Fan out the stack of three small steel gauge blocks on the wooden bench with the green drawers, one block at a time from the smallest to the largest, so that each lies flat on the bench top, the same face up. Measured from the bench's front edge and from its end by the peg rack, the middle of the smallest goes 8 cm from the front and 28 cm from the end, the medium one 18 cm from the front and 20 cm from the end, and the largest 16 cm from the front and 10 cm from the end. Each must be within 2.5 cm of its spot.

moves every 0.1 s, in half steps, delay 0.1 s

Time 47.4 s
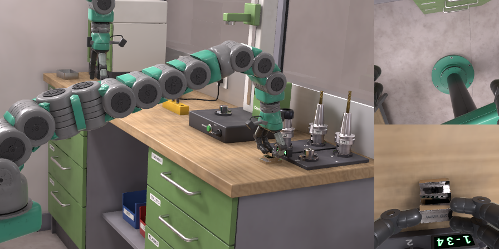C514 R573635709513598512454495589029t500475629i512522631m488521631e507569674 L437589734500600500530500405126t500575645i512426647m488426647e378508713

R496488499t500504498
Ri500495498
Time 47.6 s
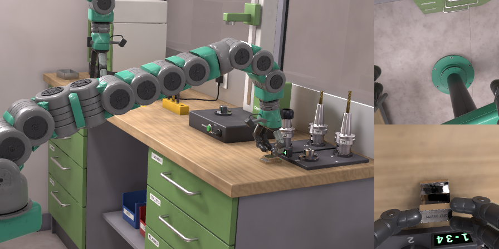C514 R572634709513598512454495589029t500475630i512522631m488521631e506568674 L437589734500600500530500405126t500575645i512426647m488426647e378508713

R500500500
hold
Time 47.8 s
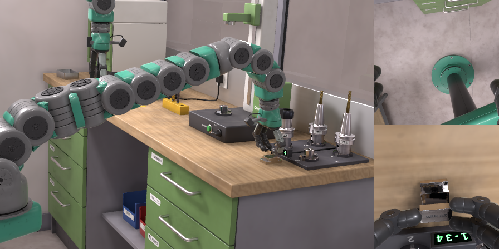C514 R572634709513598512454495589029t500475629i512522631m488521631e506568674 L437589734500600500530500405126t500575645i512426647m488426647e378508713

R497498500
R482498504
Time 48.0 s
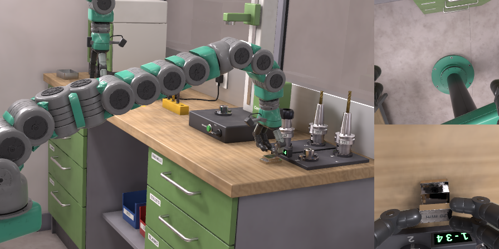C514 R572634709513598513454495589029t500475629i512522631m488521631e506567674 L437589734500600500530500405126t500575645i512426647m488426647e378508713

R462498510
R441498514t500505498i500495498m500496498
